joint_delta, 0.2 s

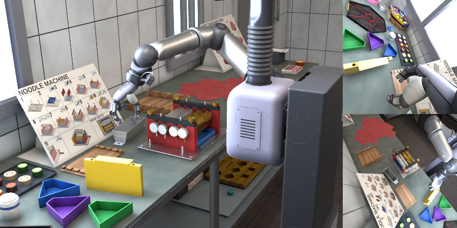R joints 121 28 77 107 -82 -64 44, 450 55 205, -13 -9 -99, 81 57 -16, 40, tips 12 13 104, 20 65 105, 6 66 105, -9 34 55. Torso joints 770. Base. Camera -366 1136 714, 49 -80 -35, -86 -51 -3

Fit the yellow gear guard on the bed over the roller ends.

R458466532455533505359499t500500500i500500500m500500500r500500500 T501 B500500500
